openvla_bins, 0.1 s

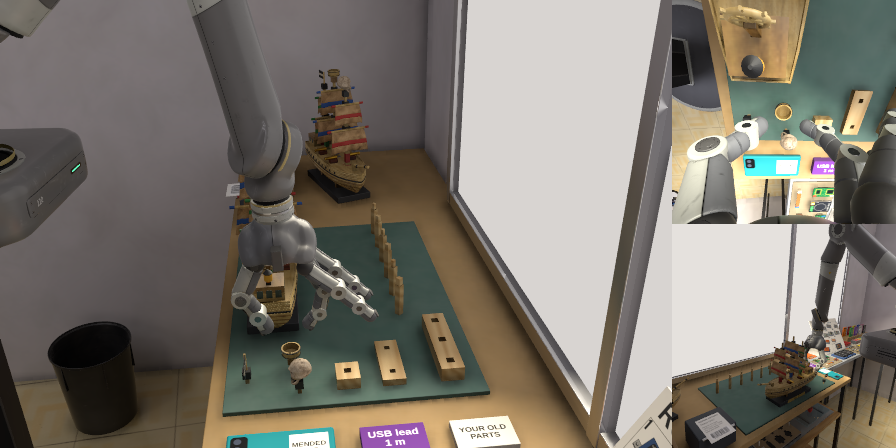R -75 146 1009, 8 90 43, 99 -11 4, 43, tips 0 -34 176, 30 125 157, 0 32 178, -30 125 157. Base. Camera 668, -3 -90 -43

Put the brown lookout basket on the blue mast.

128 129 128 128 128 128 72 128 128 128 128 128 128 128 128 128 128 128 128 128 128 128
